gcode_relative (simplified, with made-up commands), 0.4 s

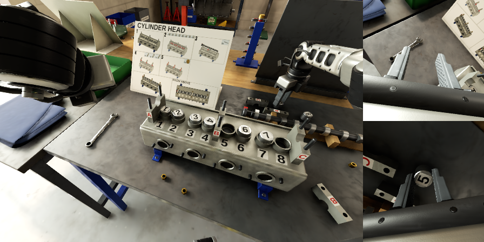R 551 -508 29, 0 0 -100, 26 -97 0, 30. L 442 143 239, 74 19 -65, 26 -97 0, 45. Base. Head -9 46. Camera 119 -13 433, 68 -11 -72, -16 -99 0

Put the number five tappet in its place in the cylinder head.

T1 G91 G1 X-6.5 Y11.3 Z31.1 A0.1 B0.0 C1.4 S20.7
